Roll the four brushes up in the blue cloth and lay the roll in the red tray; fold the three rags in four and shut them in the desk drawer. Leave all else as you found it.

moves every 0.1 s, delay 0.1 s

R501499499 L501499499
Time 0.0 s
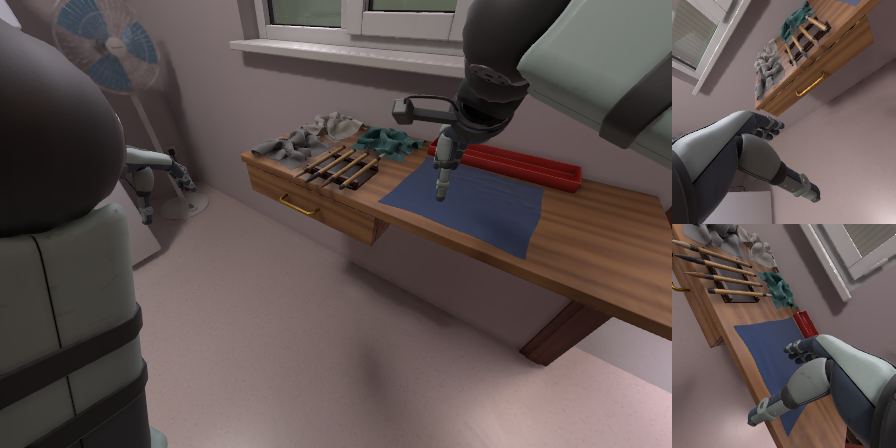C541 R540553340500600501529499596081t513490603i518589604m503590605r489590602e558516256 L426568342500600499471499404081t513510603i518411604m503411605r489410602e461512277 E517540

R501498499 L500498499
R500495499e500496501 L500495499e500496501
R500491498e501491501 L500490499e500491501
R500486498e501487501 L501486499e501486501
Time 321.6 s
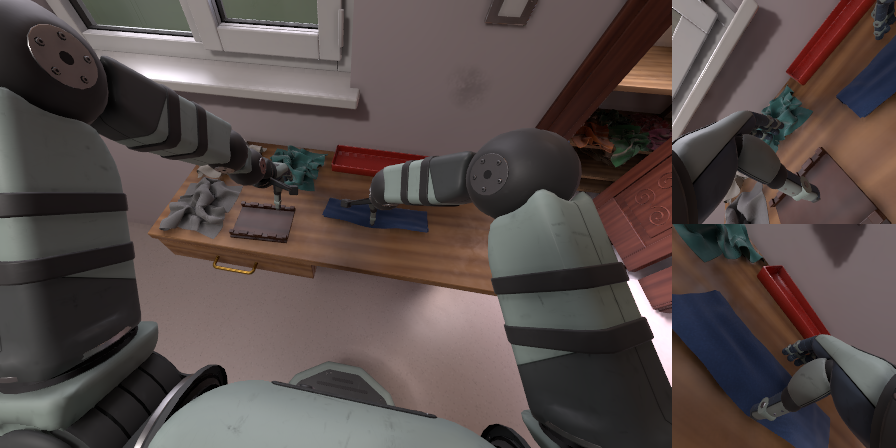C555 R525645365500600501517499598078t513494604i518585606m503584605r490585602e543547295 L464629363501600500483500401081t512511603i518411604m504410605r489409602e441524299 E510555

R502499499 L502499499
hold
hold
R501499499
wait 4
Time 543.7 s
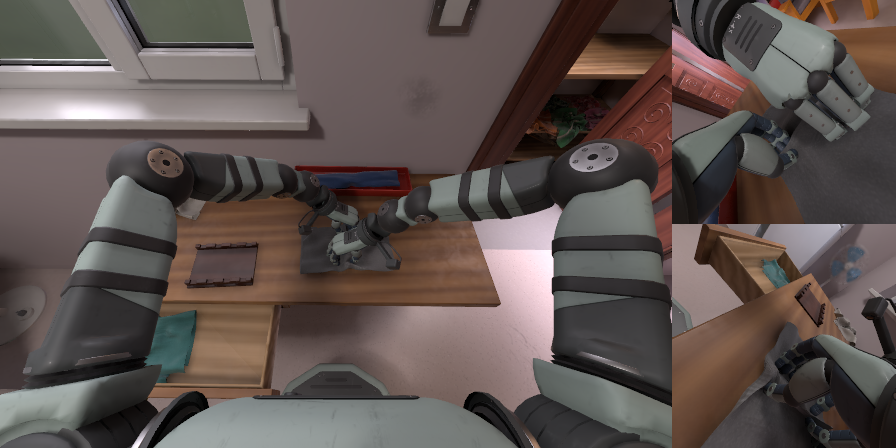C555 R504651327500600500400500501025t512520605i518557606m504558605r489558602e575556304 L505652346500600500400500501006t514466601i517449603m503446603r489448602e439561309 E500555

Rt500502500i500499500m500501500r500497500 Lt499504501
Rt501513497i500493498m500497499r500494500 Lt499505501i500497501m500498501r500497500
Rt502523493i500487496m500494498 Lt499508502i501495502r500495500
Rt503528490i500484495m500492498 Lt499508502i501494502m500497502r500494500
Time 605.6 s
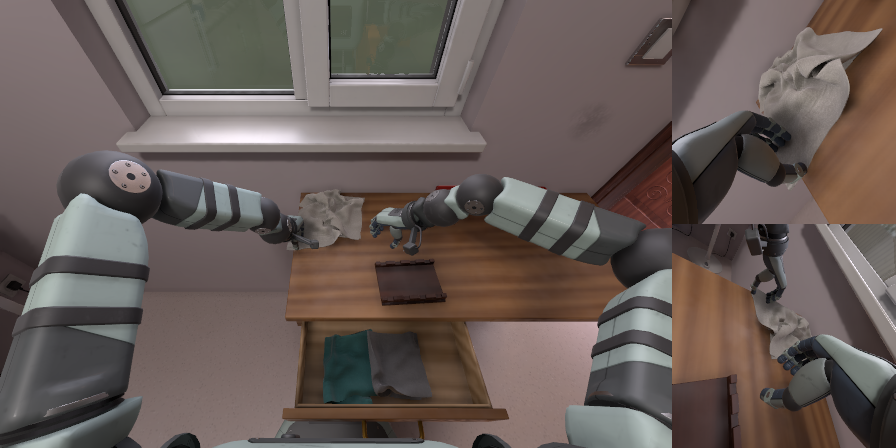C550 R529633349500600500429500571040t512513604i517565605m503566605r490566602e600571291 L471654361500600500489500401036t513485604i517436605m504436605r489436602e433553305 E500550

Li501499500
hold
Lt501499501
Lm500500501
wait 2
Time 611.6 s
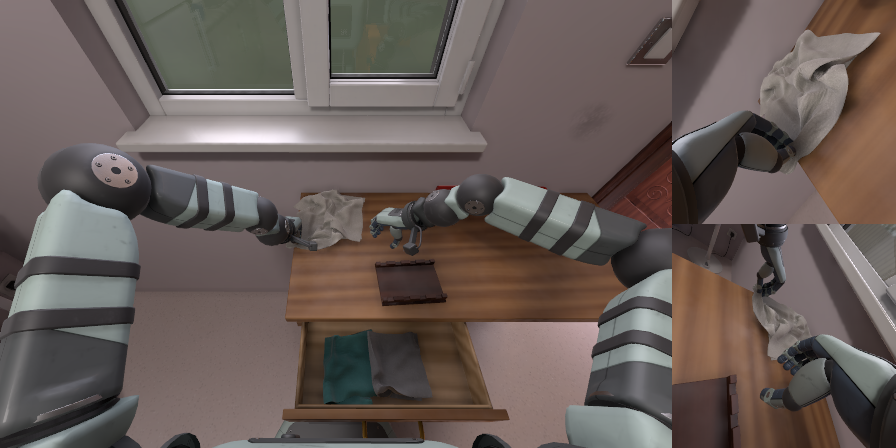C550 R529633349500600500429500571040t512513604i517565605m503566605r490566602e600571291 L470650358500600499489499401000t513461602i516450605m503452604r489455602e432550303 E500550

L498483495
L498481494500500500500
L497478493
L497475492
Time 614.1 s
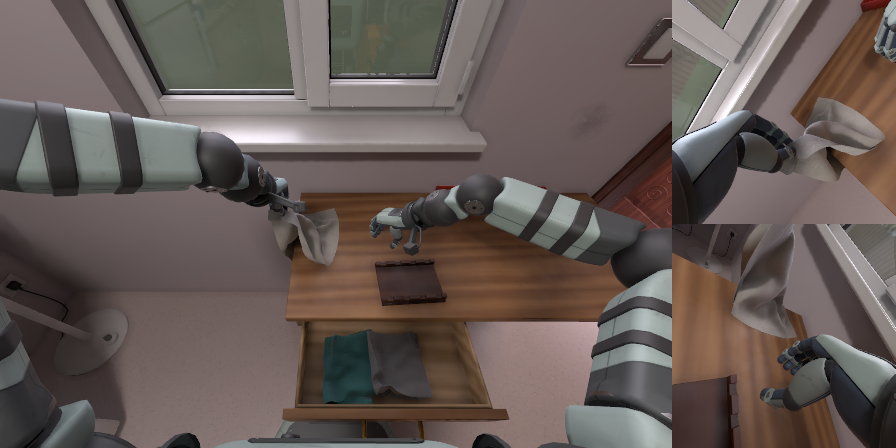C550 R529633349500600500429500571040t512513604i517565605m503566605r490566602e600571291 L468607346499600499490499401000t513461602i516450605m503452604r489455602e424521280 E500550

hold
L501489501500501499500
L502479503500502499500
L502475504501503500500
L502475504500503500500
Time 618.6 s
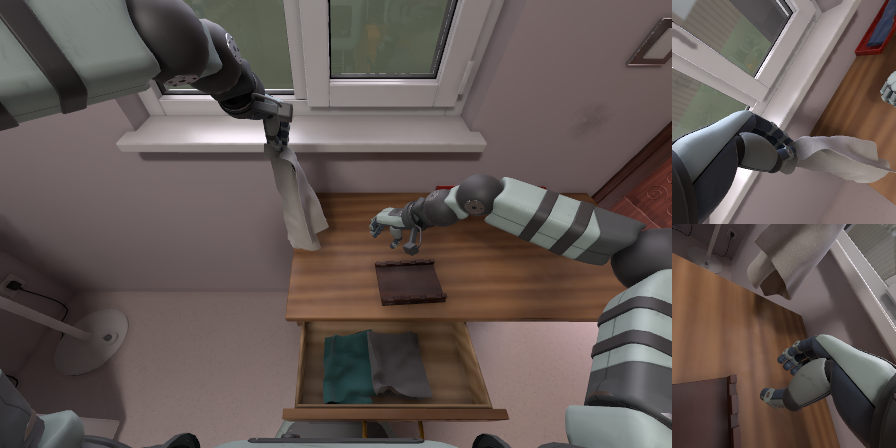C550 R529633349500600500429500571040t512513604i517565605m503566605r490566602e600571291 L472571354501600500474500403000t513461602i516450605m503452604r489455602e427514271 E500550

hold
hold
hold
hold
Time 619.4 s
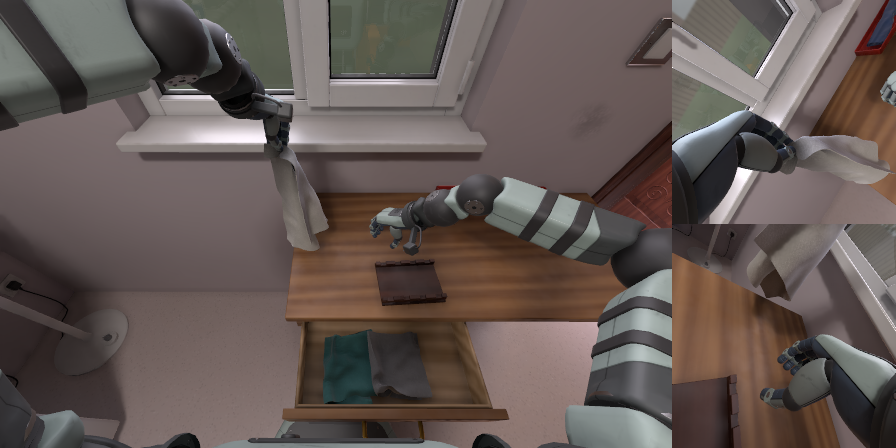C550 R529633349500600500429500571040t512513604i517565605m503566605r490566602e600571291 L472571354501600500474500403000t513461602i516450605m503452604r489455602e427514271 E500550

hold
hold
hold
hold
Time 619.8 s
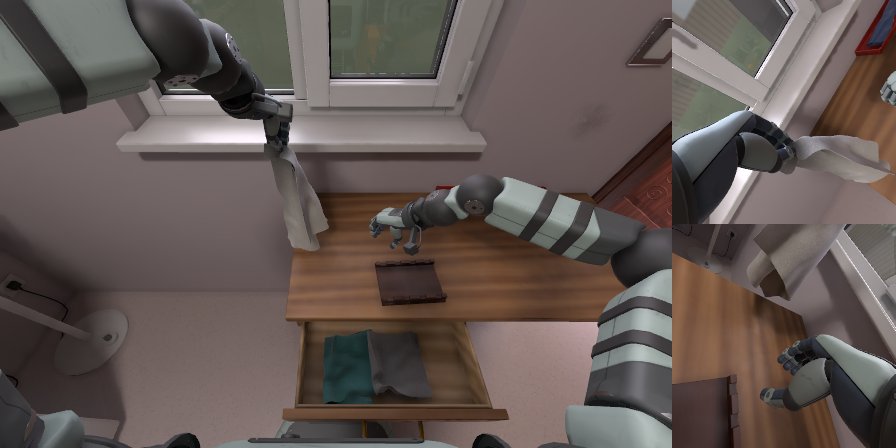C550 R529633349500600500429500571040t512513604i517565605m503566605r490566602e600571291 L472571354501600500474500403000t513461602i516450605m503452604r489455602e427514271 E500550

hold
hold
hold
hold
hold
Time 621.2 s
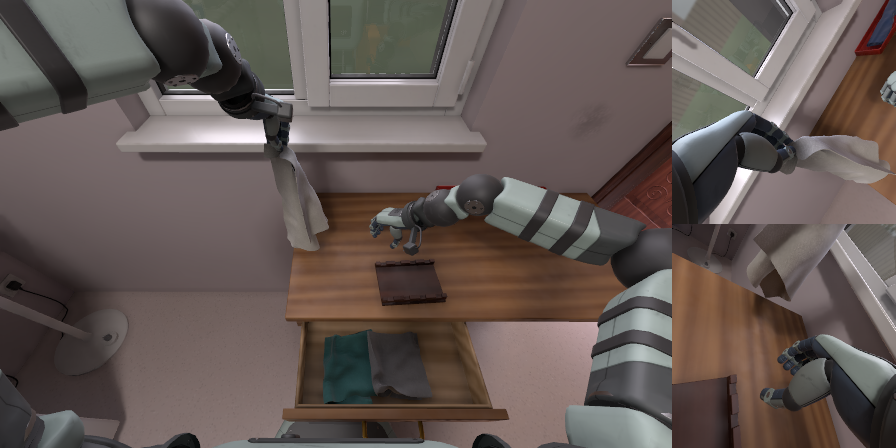C550 R529633349500600500429500571040t512513604i517565605m503566605r490566602e600571291 L472571354501600500474500403000t513461602i516450605m503452604r489455602e427514271 E500550

R496493498500509510500 L501499499500493500500
R495491497500511513500 L502499499500491500500
R495492498500511513500 L502499499500491500500
R495492498500510512500 L501499499501491500500
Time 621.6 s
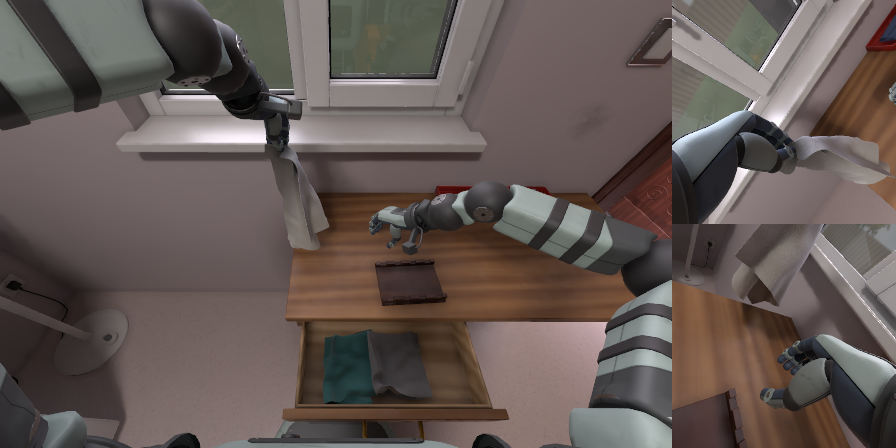C550 R528631349488599500437492577040t512513604i517565605m503566605r490566602e603572288 L473571354501600500483500402000t513461602i516450605m503452604r489455602e429513271 E500550

R494492498499510512500 L500499499501490500500
R494492498499511513500 L500499498500491500500
R495492498500511513500 L501499498500491500500
R495492498500511512500 L501500499500491500500
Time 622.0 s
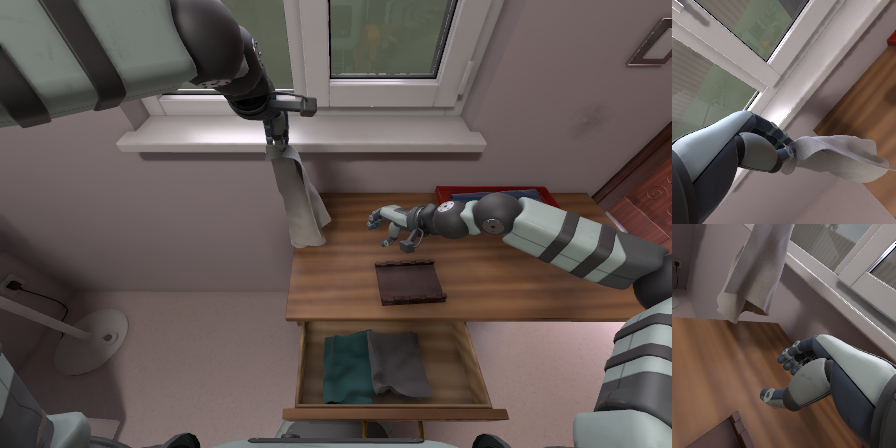C550 R525627348468595503455481587040t512513604i517565605m503566605r490566602e607575284 L473571354501600500498500400000t513461602i516450605m503452604r489455602e434512271 E500550

R494492497500511512500 L501500499500491500500
R494493497500510513500 L501500499500491500500
R494493497500510513500 L501499499500491500500
R494492498500510512500 L501499499500491500500
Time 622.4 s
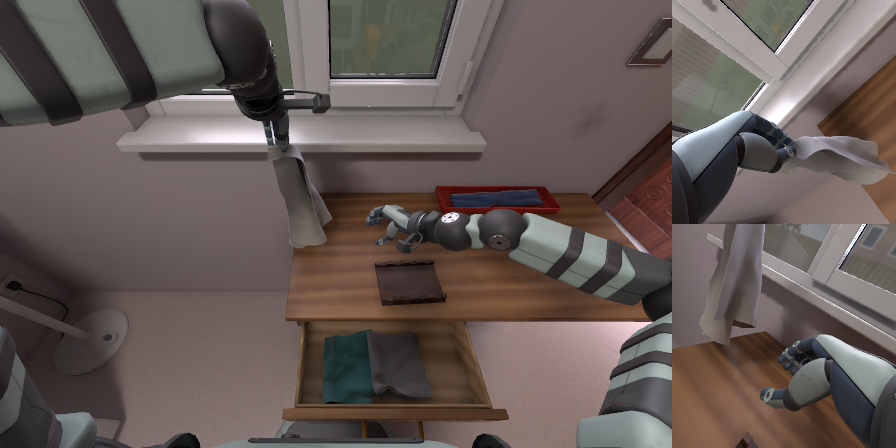C550 R522624348452587510473475593040t512513604i517565605m503566605r490566602e609578281 L474571354500600500512500401000t513461602i516450605m503453604r489455602e438512271 E500550

R494492498500511512500 L500499499500490500500
R494492497500511513500e503511495 L500500498500490500500
R494493497499511513500e502513496 L500499498500491500500
R494493497499510512500 L501499499500492500500
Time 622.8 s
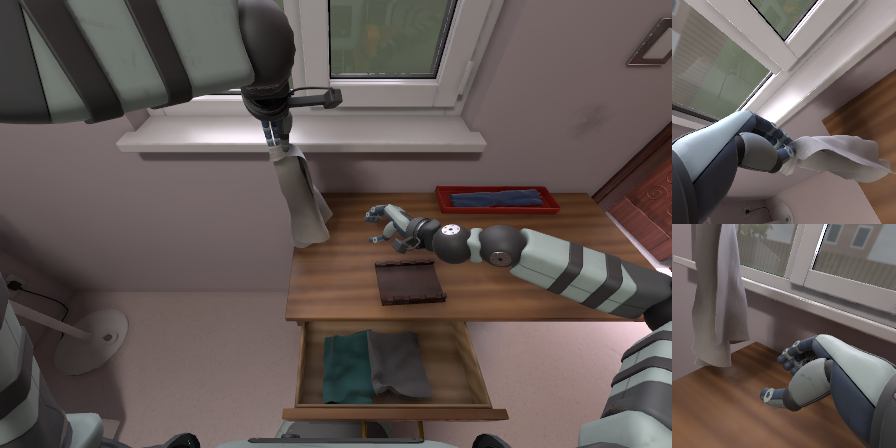C550 R519621348440578517491472595040t512513604i517565605m503566605r490566602e611582279 L475571354500600500524500403000t513461602i516450605m503453604r489455602e444512272 E500550

R493493497500510512500 L501500499500491500500
R493493498500511512500 L500500499500491500500
R493493497500511512500 L500499499500491500500
R493493497500510512500 L500499499500491500500
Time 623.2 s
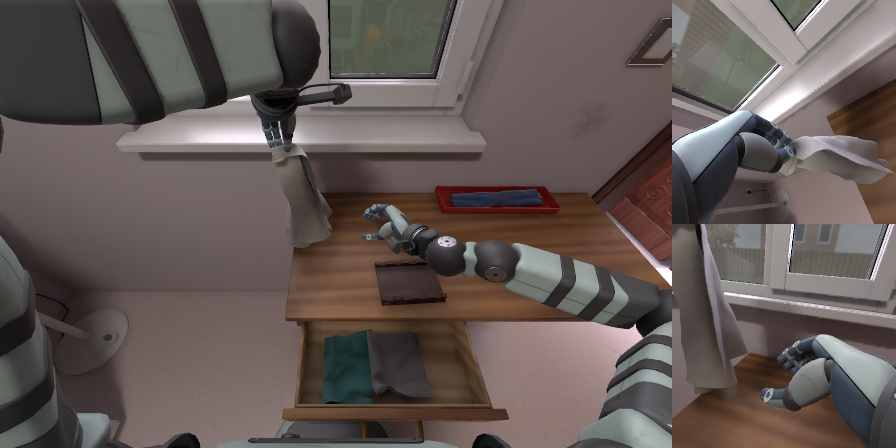C550 R516617347429565528513473595040t512513604i517565605m503566605r490566602e611586278 L475571354500600500538500407000t513461602i516450605m503453604r489455602e449512273 E500550

R493493497500510512500 L501500498500491500500
R493493497500511513500 L501500498500491500500
R492493497500511513500 L500499499500491500500
R492493497500510512500 L500499499500491501500
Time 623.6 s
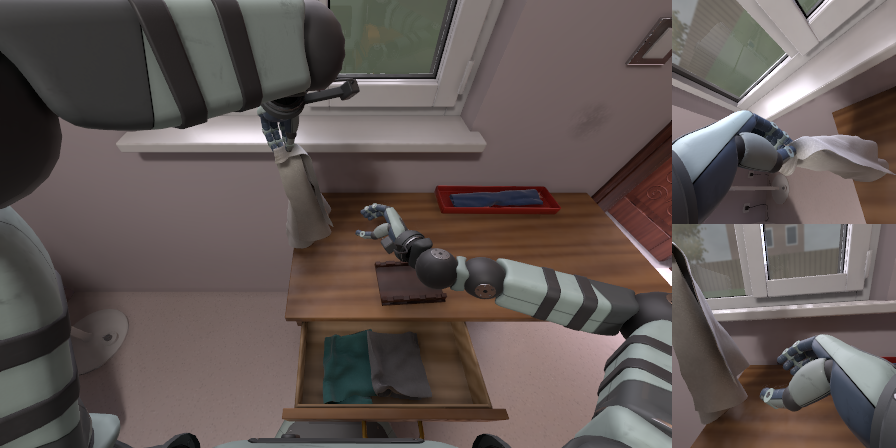C550 R514614347423551540533478592040t512513604i517565605m503566605r490566602e609590279 L476571354500600499550500414000t513461602i516450605m503453604r489455602e454513274 E500550

R492492497500510512500 L500499499500490500500
R493492498500511512500 L501500499501491500500
R493493498500510512500 L500500499501492500500
R496496498500507508500 L499499498500495500500
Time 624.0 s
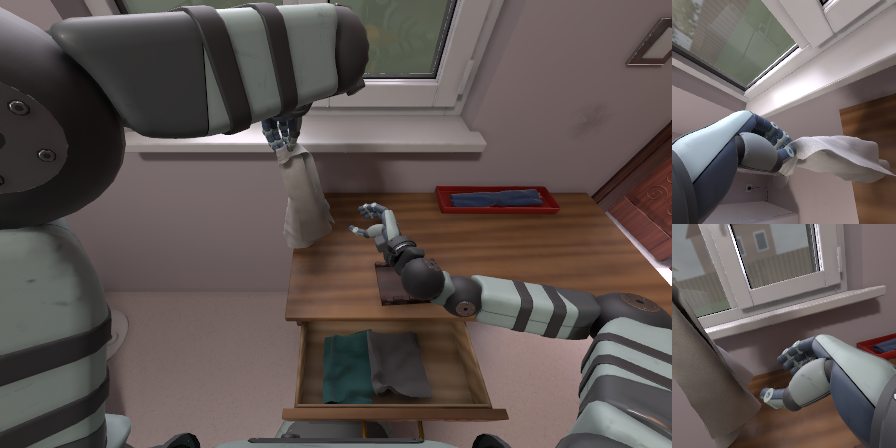C550 R511611346422537551549485586040t512513604i517565605m503566605r490566602e604598282 L477571354499600500561500421000t513461602i516450605m503453604r489455602e461516275 E500550

hold
R499499499
hold
hold
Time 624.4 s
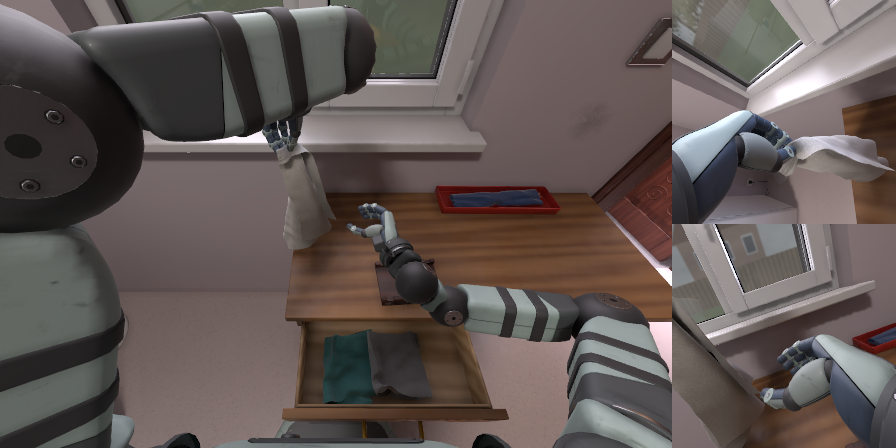C550 R510610346423533554554488584040t512513604i517565605m503566605r490566602e601602284 L477571354500600500564500423000t513461602i516450605m503453604r489455602e463516275 E500550

L499500499
hold
hold
hold
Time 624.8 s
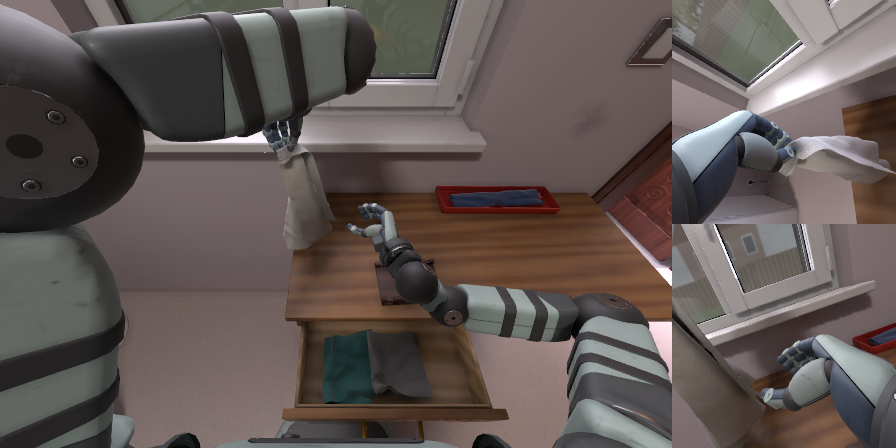C550 R510610346423533554554488584040t512513604i517565605m503566605r490566602e601602284 L477571354500600500564500423000t513461602i516450605m503453604r489455602e463516275 E500550

hold
hold
R498500498
hold
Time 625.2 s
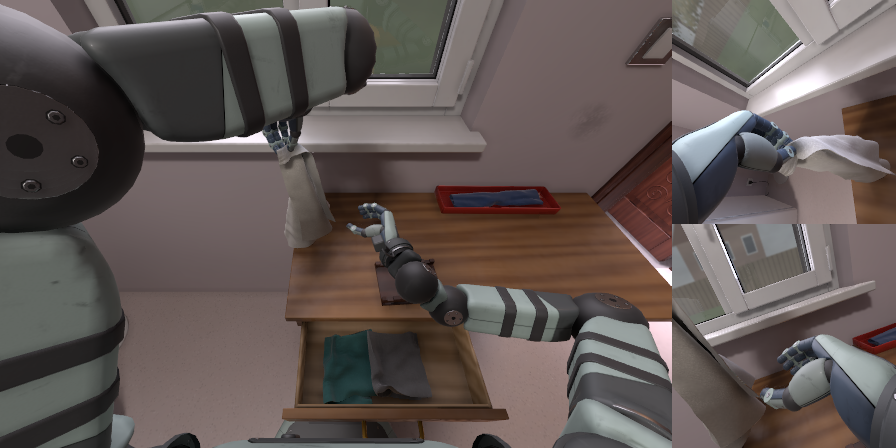C550 R510610346423533554554488584040t512513604i517565605m503566605r490566602e601602284 L477571354500600500564500423000t513461602i516450605m503453604r489455602e463516275 E500550

R498500498
hold
hold
hold
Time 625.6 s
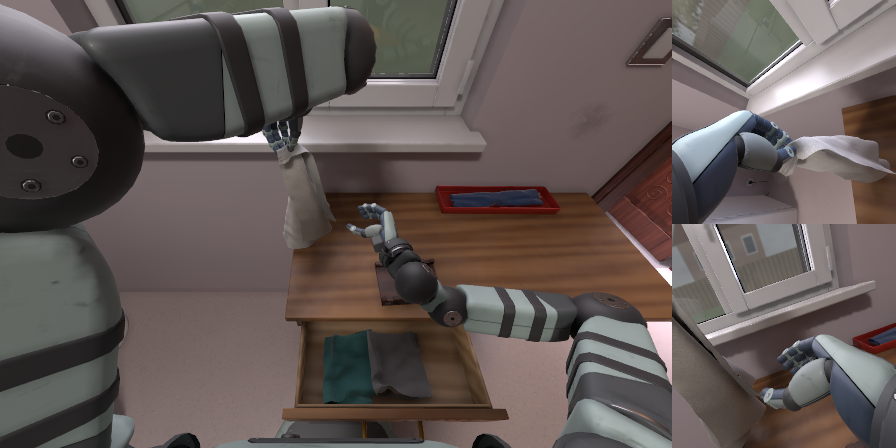C550 R510610346423533554554488584040t512513604i517565605m503566605r490566602e600602284 L477571354500600500564500423000t513461602i516450605m503453604r489455602e463516275 E500550

hold
hold
hold
hold
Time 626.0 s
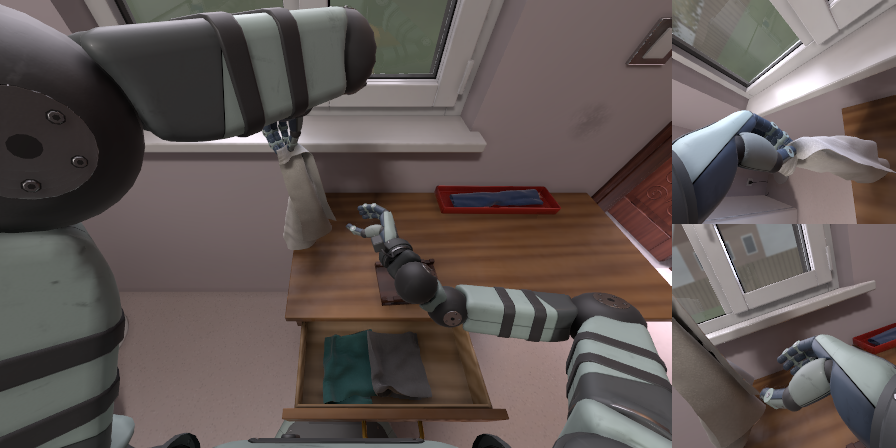C550 R510610346423533554554488584040t512513604i517565605m503566605r490566602e600602284 L477571354500600500564500423000t513461602i516450605m503453604r489455602e463516275 E500550

hold
hold
hold
hold
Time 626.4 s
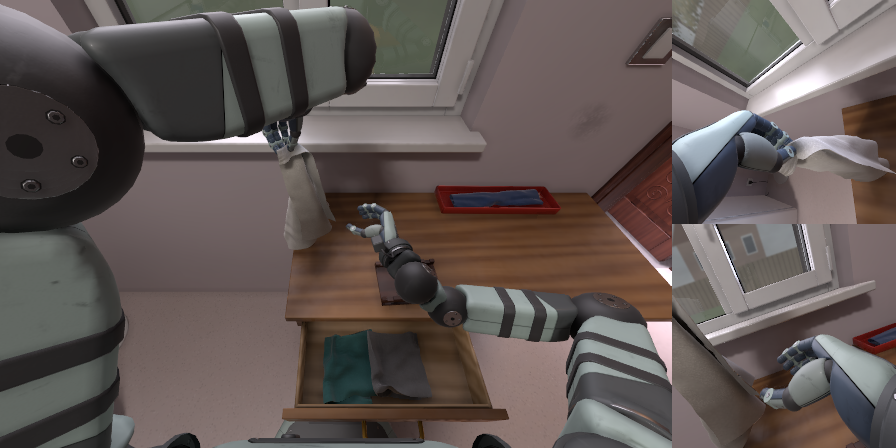C550 R510610346423533554554488584040t512513604i517565605m503566605r490566602e600602284 L477571354500600500564500423000t513461602i516450605m503453604r489455602e463516275 E500550

hold
hold
hold
hold
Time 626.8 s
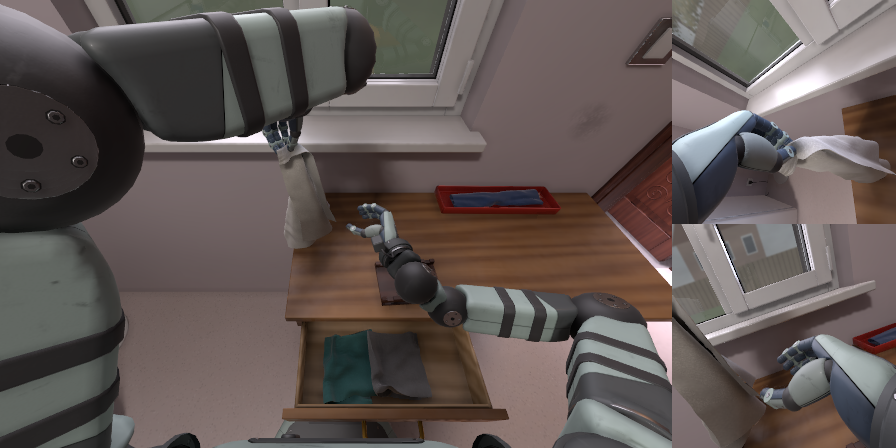C550 R510610346423533554554488584040t512513604i517565605m503566605r490566602e600602284 L477571354500600500564500423000t513461602i516450605m503453604r489455602e463516275 E500550

R490503502t500502500i500499500m500499500r500499500
R482508507t500505500i500496500m500495500r500496500e482512510
R479510509i500498500m500499500r500495500
R480508509t501513498i500493499m500497499
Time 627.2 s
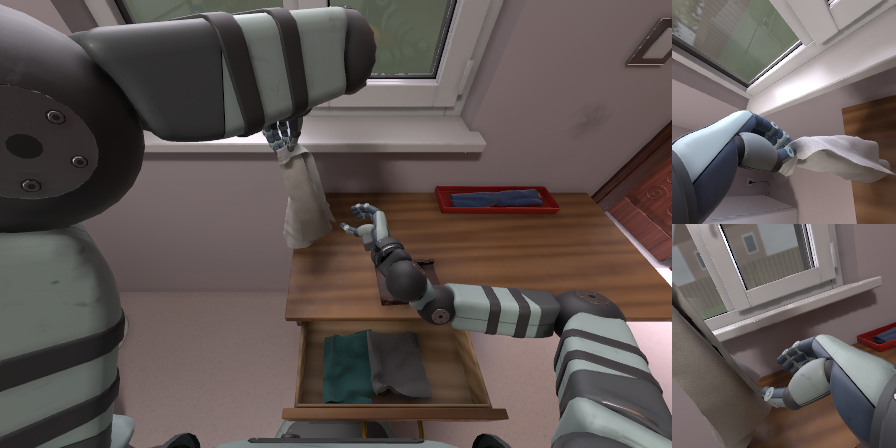C550 R505613349423533554554488584034t513516604i517563605m503563605r490564602e596604286 L477571354500600500564500423000t513461602i516450605m503453604r489455602e463516275 E500550

R482507508t500501500i500498500m500498500r500499500
R485506507t500505499i500497500m500497500r500499500
R486506507t500495501i500501501m500499501
R486505507
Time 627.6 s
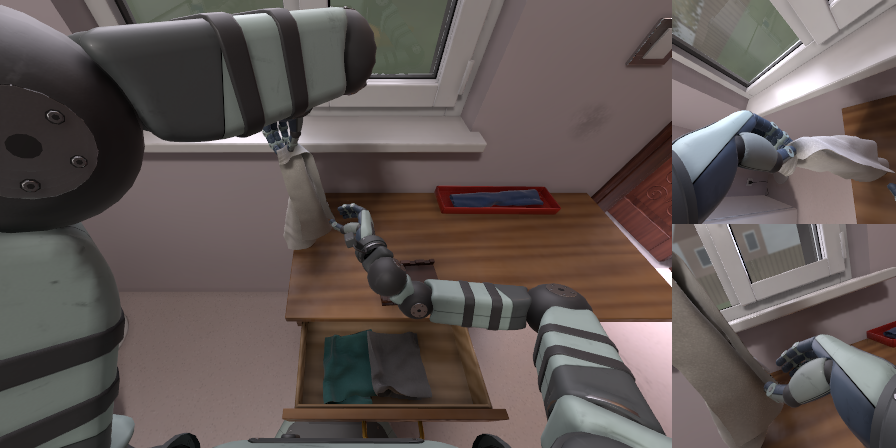C550 R499616353423533554554488584025t513522604i517560605m503560605r490561602e589607290 L477571354500600500564500423000t513461602i516450605m503453604r489455602e463516275 E500550

R487504507t500496501
R489503506
R493502503
hold
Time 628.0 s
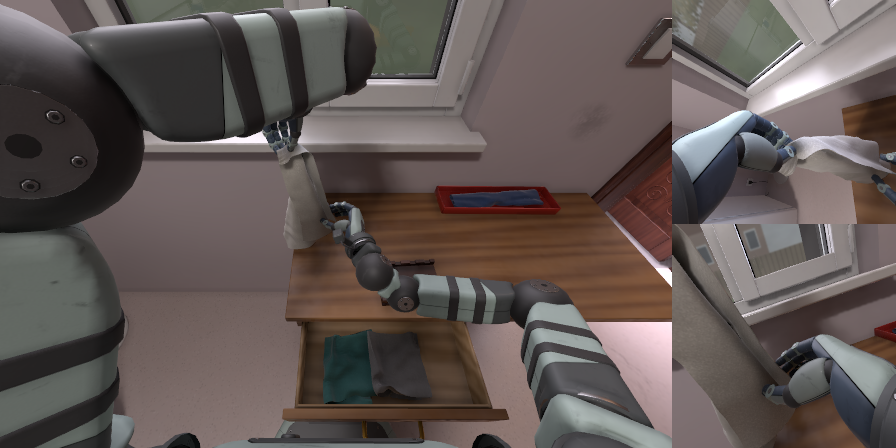C550 R494618356423533554554488584030t513518605i517561606m503561606r490561602e584608293 L477571354500600500564500423000t513461602i516450605m503453604r489455602e463516275 E500550

hold
hold
hold
hold
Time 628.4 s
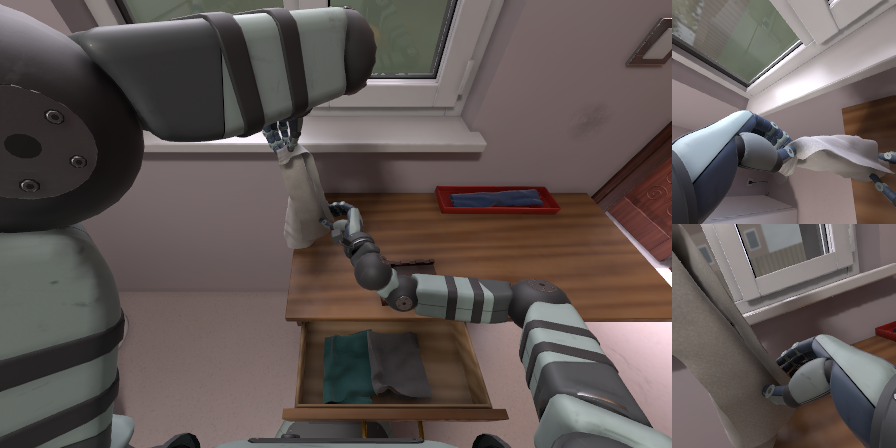C550 R494618356423533554554488584030t513518605i517561606m503561606r490561602e584608293 L477571354500600500564500423000t513461602i516450605m503453604r489455602e463516275 E500550

hold
hold
hold
hold
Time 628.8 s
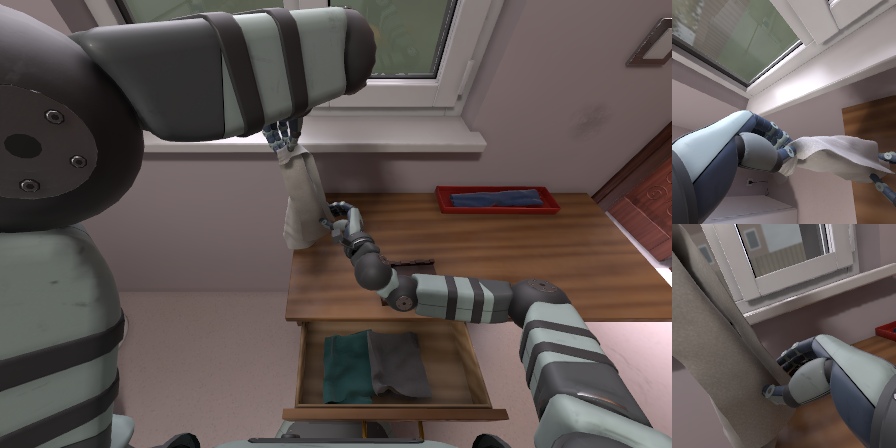C550 R494618356423533554554488584030t513518605i517561606m503561606r490561602e584608293 L477571354500600500564500423000t513461602i516450605m503453604r489455602e463516275 E500550

hold
hold
Rt500501500i500498500m500498500
R500499498t500505500i500495500m500495500r500497500
R501499498t500505499i500497499m500498499r500493500
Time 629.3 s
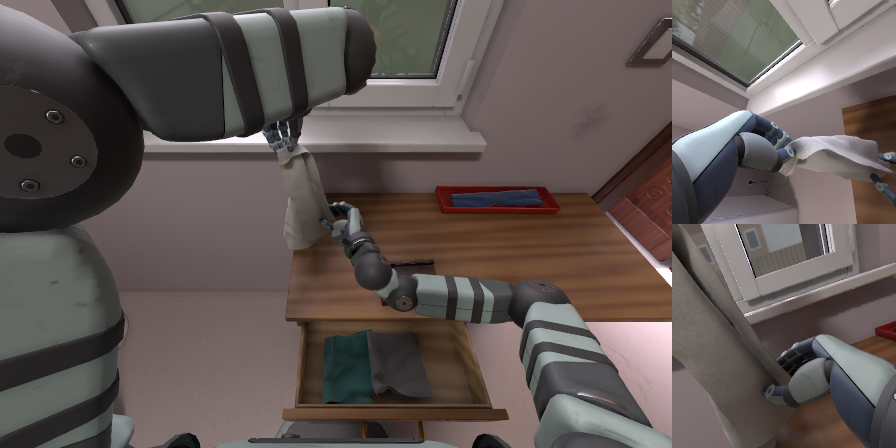C550 R494618356423533554554488584030t513518605i517560606m503560606r490561602e584608293 L477571354500600500564500423000t513461602i516450605m503453604r489455602e463516275 E500550

R501499498t501514497i500492498m500496498r500492500
Rt500502500i500497500m500496500r500499500
Rt500501501i500497501r500499500
R499499498t499500502i500498501m500496501r500496500
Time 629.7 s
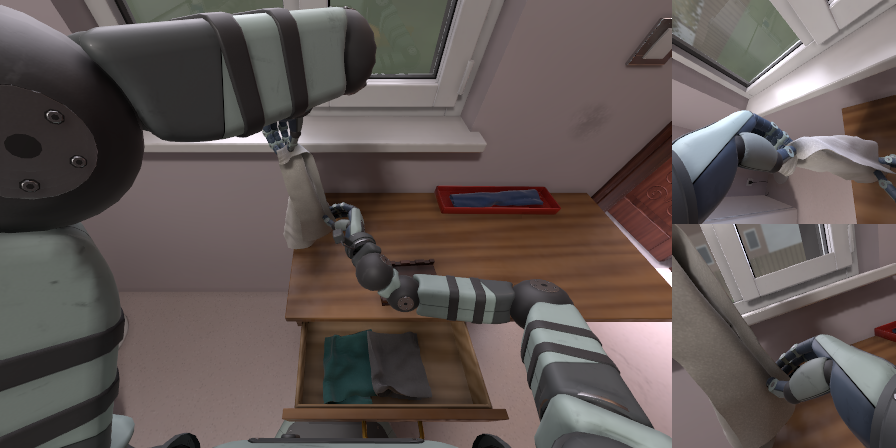C550 R494618356423533554554488584015t513527604i517553605m503555605r490555602e584608293 L477571354500600500564500423000t513461602i516450605m503453604r489455602e463516275 E500550

Rt500503500i500495500m500495500
Rt500505500i500494500m500494500r500495500
Rt500506500i500494500m500494500r500495500
Ri500494500m500494500r500495500
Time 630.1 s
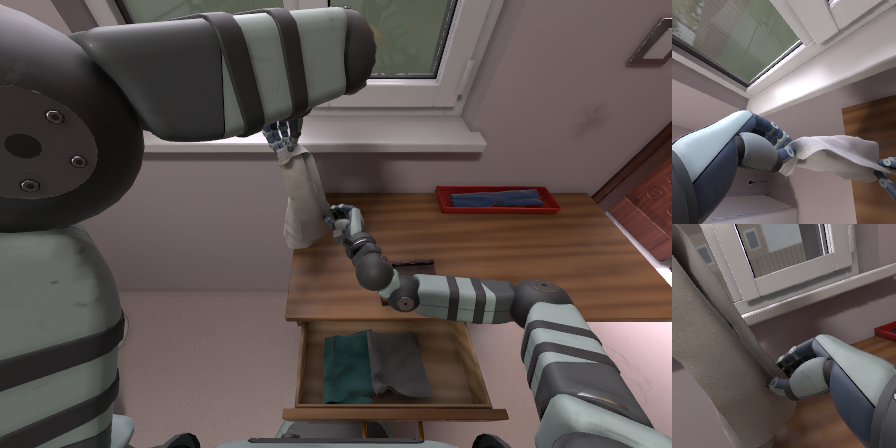C550 R494617356423533554554488584006t513529605i517548606m503549606r490549602e584608293 L477571354500600500564500423000t513461602i516450605m503453604r489455602e463516275 E500550

Rt500505500i500494500m500494500r500495500
Rt500506499i500495499m500495499r500495500
Rt500507499i500493498m500494499r500495500
Rt500508498i500495498m501497498r500494500
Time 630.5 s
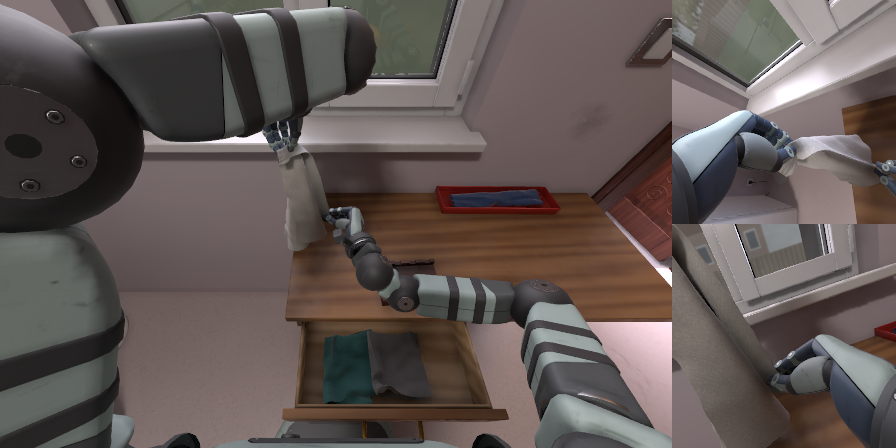C550 R494617356423533554554488584000t513532605i518543606m503543606r490543602e584608293 L477571354500600500564500423000t513461602i516450605m503453604r489455602e463516275 E500550

Rt501518494i499489496m501495498
Rt503528487i498484492m501492496
Rt504532484i497482491m501490495
hold
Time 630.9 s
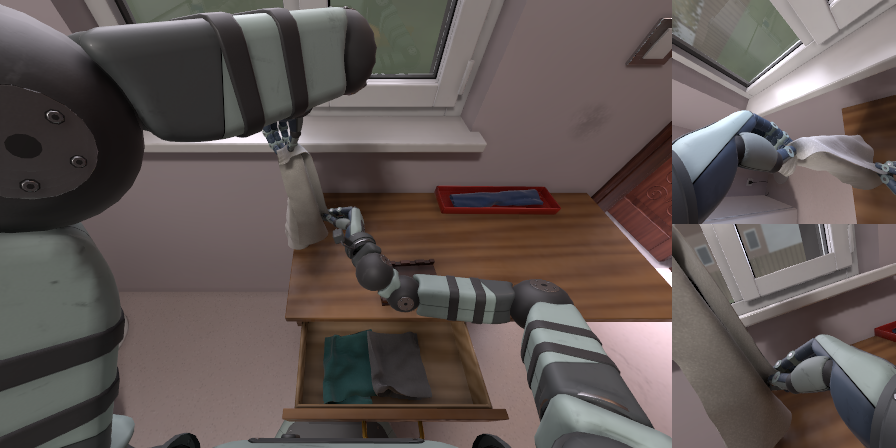C550 R494617356423533554554488584000t513534605i518542605m503541606r490538602e584608293 L477571354500600500564500423000t513461602i516450605m503453604r489455602e463516275 E500550

hold
Rm502493496
Rt503528485
hold
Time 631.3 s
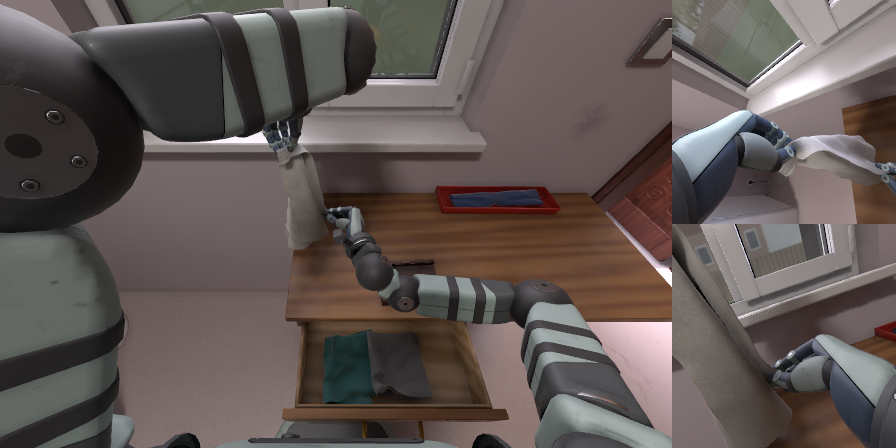C550 R494617356423533554554488584000t513536605i519542606m502539605r490538602e584608293 L477571354500600500564500423000t513461602i516450605m503453604r489455602e463516275 E500550

hold
hold
hold
hold
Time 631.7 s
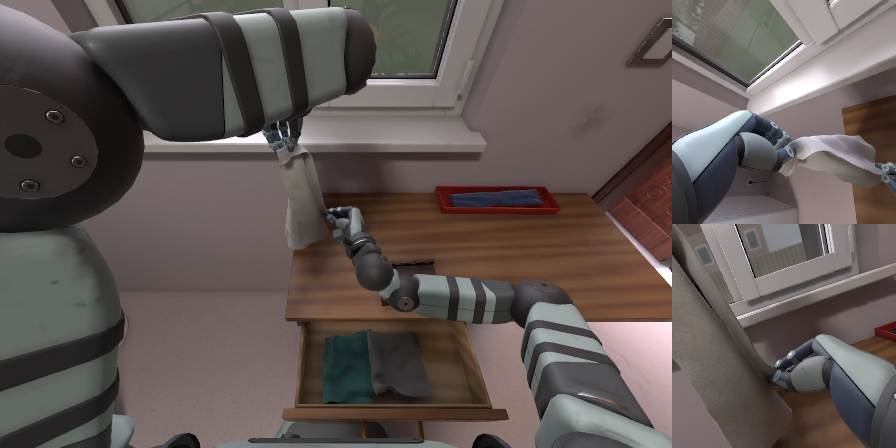C550 R494617356423533554554488584000t513536605i519542606m502539605r490538602e584608293 L477571354500600500564500423000t513461602i516450605m503453604r489455602e463516275 E500550

R506497498499497495500 L498502498500503500500
R513494498497495490500e523493489 L498504497500507500500e486498503
R516492498497495489500 L498503496500508500500
R515493497497495489500 L499504496500508500500
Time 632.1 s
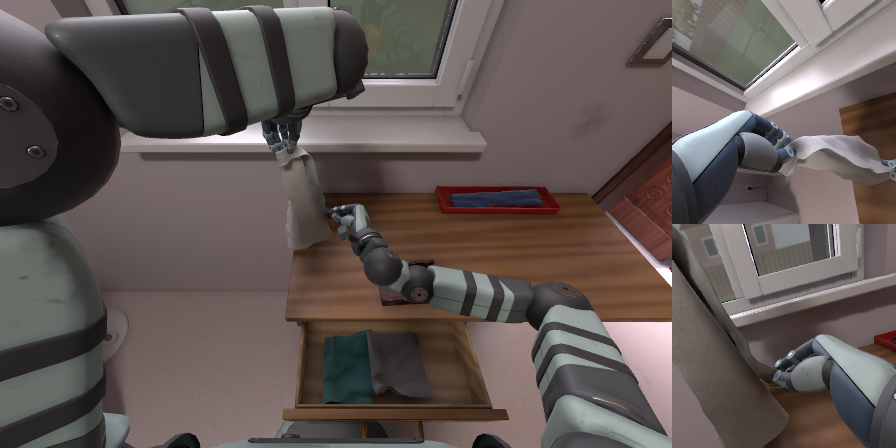C550 R498616355424542550549486586000t513536605i519542606m502539605r490538602e589606291 L477572354499600500559500419000t513461602i516450605m503453604r489455602e460516275 E500550

R514493497496494488500 L499504497500509500500
R514493497496494488500 L498504497500509499500
R514492497496494488500 L497504497500509499500
R513491498496495487500 L498504497500509500500
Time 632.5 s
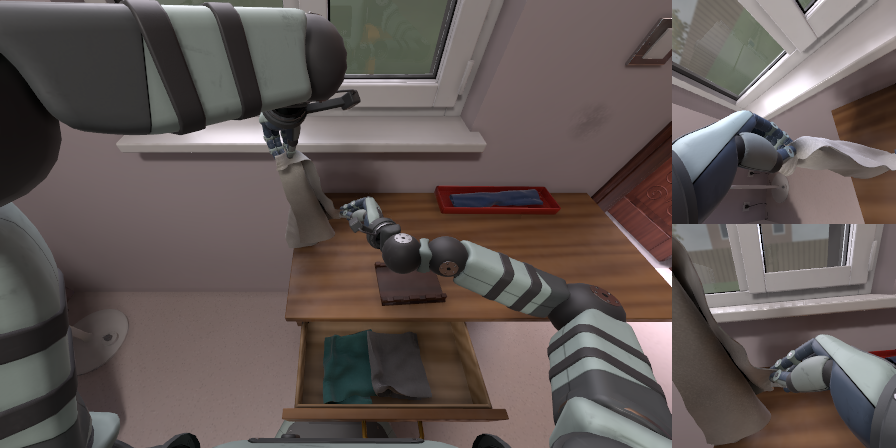C550 R505613354428556542539483590000t513537604i519543606m502539605r490538602e596602288 L476574353500600500548500412000t513461602i516450605m503453604r489455602e453514275 E500550

R513490498496495487500e499482509 L498504497500508500500
R512490498496494488500e498483508 L498504497500508500500
R512490498496494488500 L498504497500509500500
R511489498496495487500 L498504497500509500500
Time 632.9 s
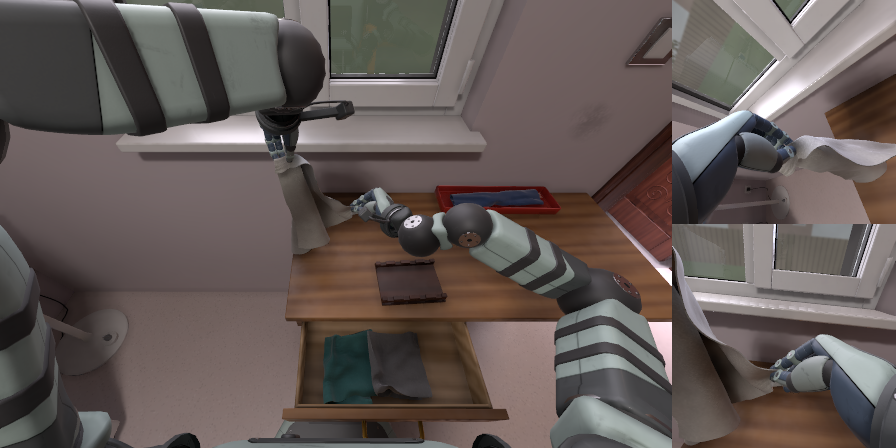C550 R510610354435568534530482594000t513538604i519543606m502539605r490538602e596595291 L476576352500600500538500407000t513461602i516450605m503453604r489455602e448513274 E500550

R510488497497495487500 L499504497501508499500
R508487497497495488500i496480490 L499504497500508499500
R508487498496495488500e496470506 L499503497500509500500
R508487498496495488500e498467505 L498504497500509500500
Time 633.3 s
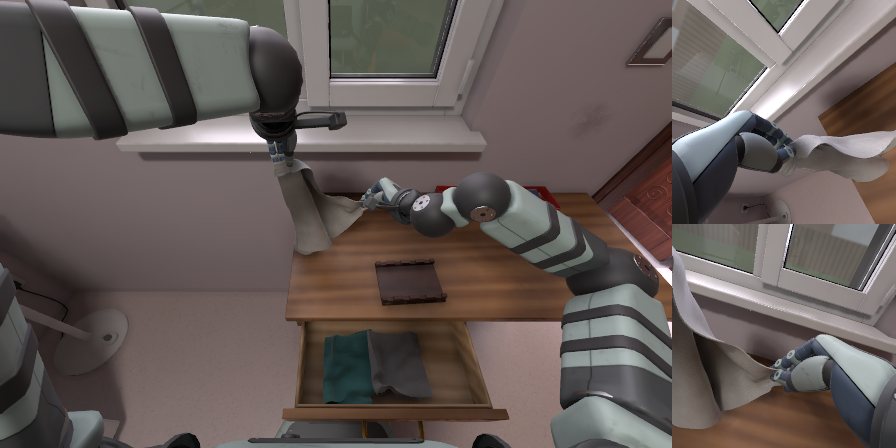C550 R515605353446580526520482596000t513539604i519544606m502539605r490538602e595585294 L476578352500600500526500403000t513461602i516450605m503453604r489455602e442513274 E500550

R508486498496495488500e496467504 L498504497500508500500
R506486498496494488500e497469501 L498504497500508500500
R505485498496494488500e495469501 L498503497500509500500
R505485497497495488500e493471501 L499504497500509500500
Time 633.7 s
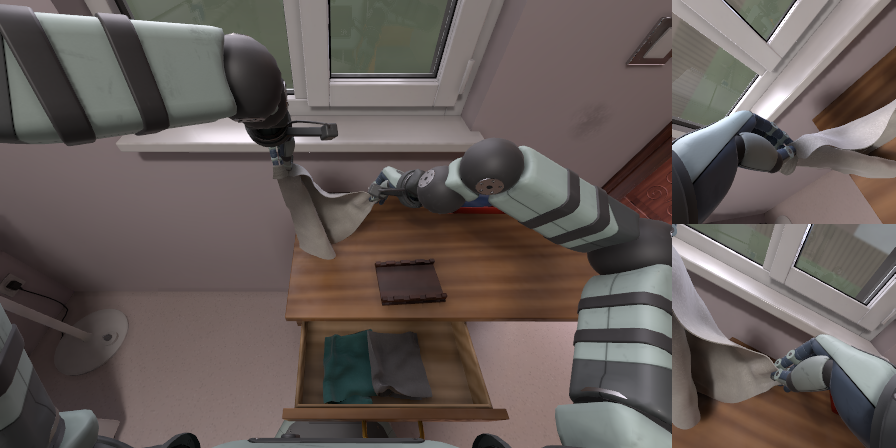C550 R519600352461590516508486599000t514540603i520544606m502539604r490538602e594571295 L475580351500600500512500401000t513461602i516450605m503453604r489455602e438513273 E500550

R504486497497495488500e492472500 L498505497500508500500
R503485498496495489500e489470500 L498504497500508500500
R502485498496495489500e487472500 L499504497500509499500
R501484498497494488500e485471499 L499504497500509499500
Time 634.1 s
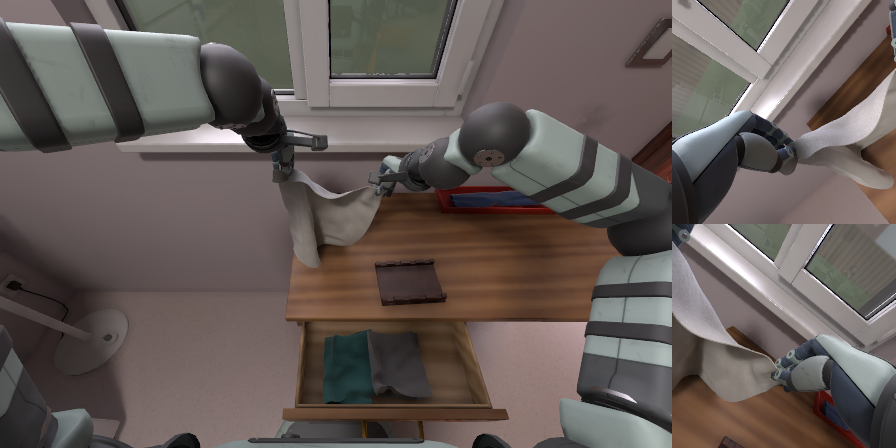C550 R521594351474596510500490599000t514540603i520544606m502538604r490538602e591558295 L475582350500600500500500400000t513461602i516450605m503453604r489455602e433514273 E500550

R500484498497494488500e484471498 L498504497501509500500
R500484497496495488500t503523487e482471497 L498504497501508500500
R499485497496495488500e481474497 L499504497500508500500
R499485498497495489500e481476496 L499503497500508500500
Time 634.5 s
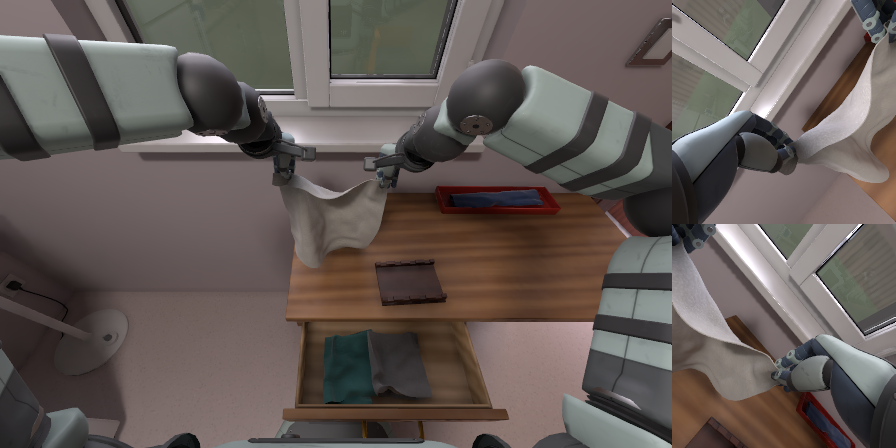C550 R523587350492600502490497599000t513540603i520544606m502538604r490538602e585546294 L475584349500600500486500401000t513461601i516450605m503453604r489455602e428515273 E500550

R499490498e488485497 L499502498500505500500
R500496498499499498500
hold
hold
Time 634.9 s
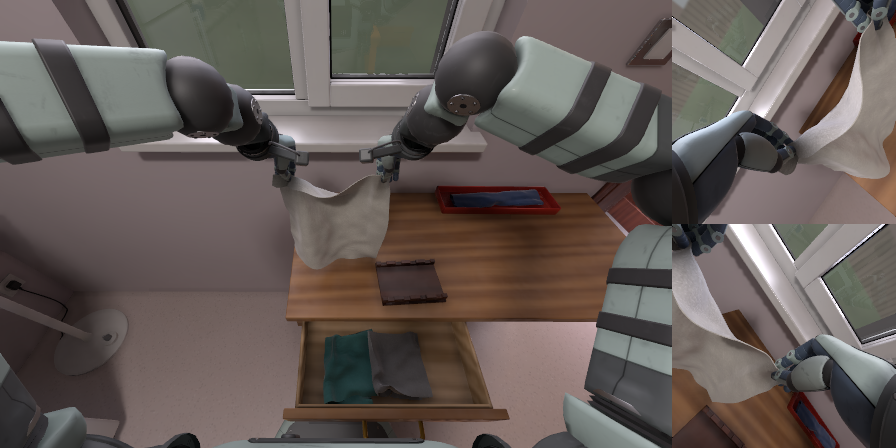C550 R523584350500600500486500599000t513540603i520544606m502538604r490538602e580539293 L475585349500600500480500402000t513461601i516450605m503453604r489455602e426515273 E500550

hold
hold
hold
hold
